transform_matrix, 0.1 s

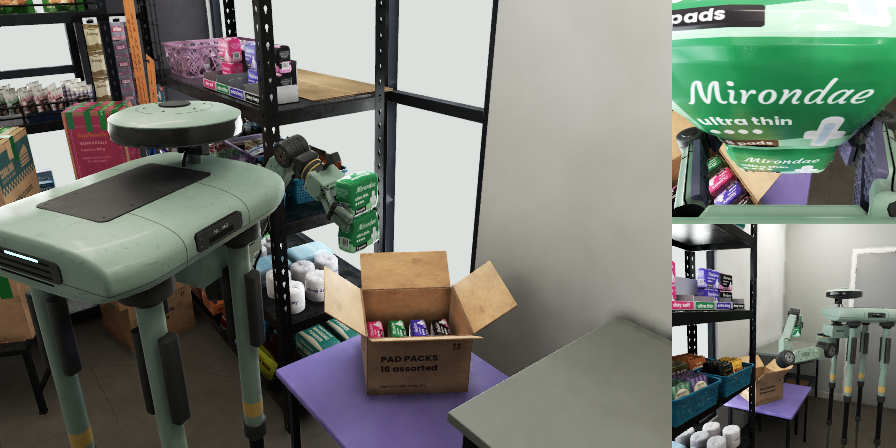R 401 -254 1149, -21 -86 -46, -97 24 0, 87. Base. Camera -663 -763 1641, 81 43 -40, 47 -88 -2
matrix: -0.116 -0.970 -0.214 0.401 -0.446 0.243 -0.861 -0.254 0.888 -0.004 -0.461 1.149; gripper: 0.087
base: 0.000 0.000 0.000

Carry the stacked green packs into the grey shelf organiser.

matrix: -0.116 -0.970 -0.214 0.401 -0.445 0.243 -0.862 -0.254 0.888 -0.004 -0.460 1.149; gripper: 0.086
base: 0.013 0.034 -0.001
